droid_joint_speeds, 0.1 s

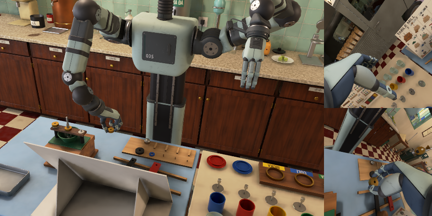R joints 121 -2 -3 99 -42 -41 -109, 396 -107 132, -1 0 -100, -66 75 0, 18, tips 12 23 104, 21 54 105, 5 53 104, -8 36 47. L joints 170 61 47 110 79 -17 -47, 438 344 445, 0 0 -100, -100 0 0, 81, tips 13 10 103, 18 -89 104, 3 -89 105, -11 -90 102. Torso joints 813. Base. Camera 1241 282 776, -84 -19 -51, -25 97 6

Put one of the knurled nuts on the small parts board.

[-0.27, 0.10, 0.28, 0.76, 0.35, 1.80, 0.76, 0.97, 0.000, 0.000, 0.000, 0.000, 0.000, 0.000, 0.000, 0.000, 0.000, 0.000, 0.000, 0.000, -0.01, 0.00, -0.01, -0.01, 0.00, 0.00, -0.02, 0.00, 0.000, 0.000, 0.000, 0.000, 0.000, 0.000, 0.000, 0.000, 0.000, 0.000, 0.000, 0.000, 0.000, 0.000, 0.000, 0.00]
